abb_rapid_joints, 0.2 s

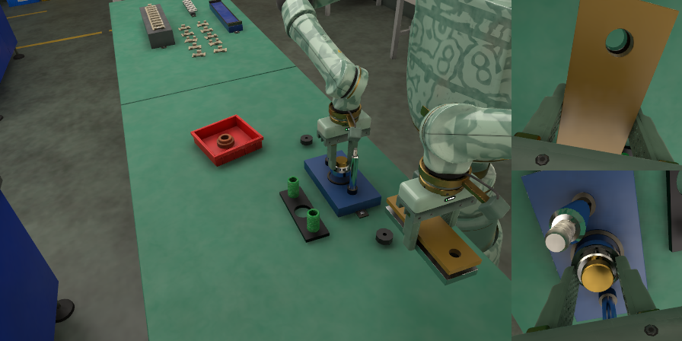R joints 90 13 -111 105 -127 83 -17, 371 -15 77, 0 0 -100, 100 -3 0, 39. L joints 102 67 -111 121 -122 90 -65, 393 311 153, -1 0 -100, 100 -3 -1, 56. Torso joints 353. Base. Camera 774 669 687, -21 -75 -62, -94 33 -8
T_ROB_R: MoveAbsJ [89.8,13.3,-110.8,105.4,-126.8,83.2,-17.0], vmax, fine, tool0;
T_ROB_R: g_MoveTo 38.6;
T_ROB_L: MoveAbsJ [102.2,67.2,-111.1,120.7,-122.2,89.9,-64.5], vmax, fine, tool0;
T_ROB_L: g_MoveTo 55.8;
Set_torso [353.2];
Set_base [0.0,0.0,0.0];

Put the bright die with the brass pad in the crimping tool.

T_ROB_R: MoveAbsJ [89.5,13.2,-111.0,105.2,-127.1,83.0,-16.8], vmax, fine, tool0;
T_ROB_R: g_MoveTo 0.4;
T_ROB_L: MoveAbsJ [102.6,67.3,-110.9,121.0,-122.1,90.5,-64.6], vmax, fine, tool0;
T_ROB_L: g_MoveTo 45.5;
Set_base [0.1,-0.1,0.0];
